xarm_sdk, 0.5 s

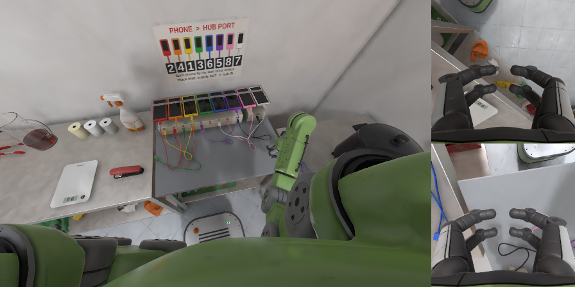R 380 -406 58, 0 0 -100, 11 99 0, 19, tips 18 -18 131, 18 17 130, -18 18 130, -18 -18 130. L 176 554 104, 0 0 -100, -71 71 0, 21, tips 18 18 131, 18 -18 130, -18 -19 130, -18 19 131. Base. Camera 99 -15 735, 52 -11 -85, -20 -98 0
right.set_servo_cartesian([379.8, -405.9, 57.8, 179.8, 0.0, 173.5])
right.set_gripper_position(130)
right.move_thumb(18.3, -17.9, 130.8)
right.move_index(18.4, 17.4, 130.3)
right.move_middle(-18.4, 17.5, 130.3)
right.move_ring(-18.4, -17.8, 130.3)
left.set_servo_cartesian([175.6, 554.2, 103.9, 179.9, 0.2, -134.9])
left.set_gripper_position(140)
left.move_thumb(18.4, 18.5, 130.7)
left.move_index(18.4, -18.4, 130.3)
left.move_middle(-18.4, -18.8, 130.3)
left.move_ring(-18.4, 18.7, 130.6)
base.move(0.0, 0.0, 0.0)

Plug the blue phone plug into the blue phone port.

right.set_servo_cartesian([379.9, -406.9, 57.3, 179.8, 0.0, 173.5])
right.set_gripper_position(129)
right.move_index(18.4, 18.0, 130.5)
right.move_middle(-18.4, 17.4, 130.3)
right.move_ring(-18.4, -17.7, 130.4)
left.set_servo_cartesian([175.7, 553.2, 104.4, 179.9, 0.2, -134.9])
left.set_gripper_position(138)
left.move_thumb(18.4, 17.7, 130.1)
left.move_index(18.4, -18.5, 130.2)
left.move_middle(-18.4, -19.1, 130.2)
left.move_ring(-18.4, 18.6, 130.6)
base.move(15.1, -115.2, 0.1)
